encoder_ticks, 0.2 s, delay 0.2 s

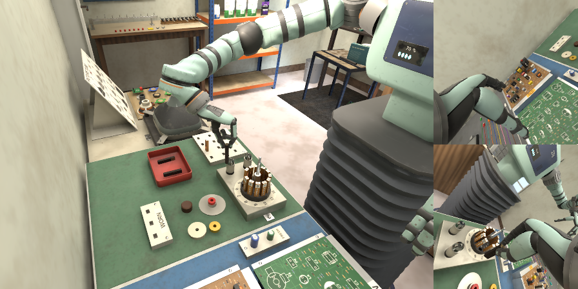R joints 58 43 -55 65 156 -115 -71, 454 -171 169, -8 21 -97, -71 67 20, 0, tips 12 30 105, 14 47 105, 6 37 58. L joints 54 83 -44 139 88 -95 100, 397 245 316, 0 0 -100, -100 0 0, 81, tips 13 10 103, 18 -89 104, 3 -90 105. Torso joints 329. Base. Camera 715 301 562, -36 -72 -59, -90 43 2
2711,2534,1422,2792,3821,735,1241,0,12,30,105,14,47,105,6,37,58,2662,2994,1553,3635,3048,972,3189,81,13,10,103,18,-89,104,3,-90,105,329,0,0,2048

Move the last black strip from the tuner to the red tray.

2627,2643,1532,2800,3670,986,1151,1,13,35,103,14,42,104,6,37,58,2665,2994,1554,3635,3051,970,3189,81,13,10,103,18,-89,104,3,-90,105,328,0,0,2048
